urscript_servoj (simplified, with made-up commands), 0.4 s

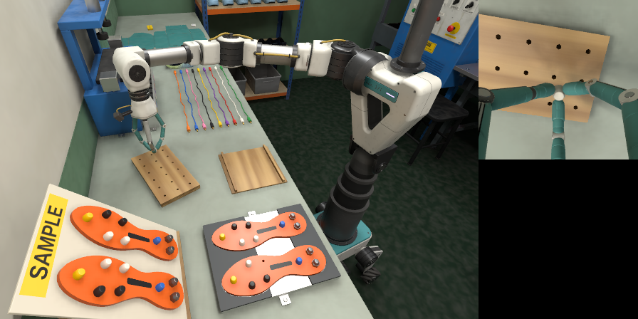R joints 96 39 -82 49 -95 96 -70, 717 -330 911, 0 1 -100, -18 -98 0, 11, tips 0 -11 199, 11 7 199, -11 6 199. Torso joints 276. Base. Camera 777 452 1529, -34 -66 -67, -90 44 2
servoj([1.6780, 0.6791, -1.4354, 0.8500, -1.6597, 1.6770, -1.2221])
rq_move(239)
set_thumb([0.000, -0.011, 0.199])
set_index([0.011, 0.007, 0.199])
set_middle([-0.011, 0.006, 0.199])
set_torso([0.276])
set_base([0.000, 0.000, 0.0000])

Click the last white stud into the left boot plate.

servoj([1.6665, 0.6205, -1.4209, 1.1286, -1.6364, 1.7015, -0.8852])
rq_move(255)
set_thumb([0.000, -0.003, 0.197])
set_index([0.001, 0.000, 0.195])
set_middle([-0.001, 0.001, 0.196])
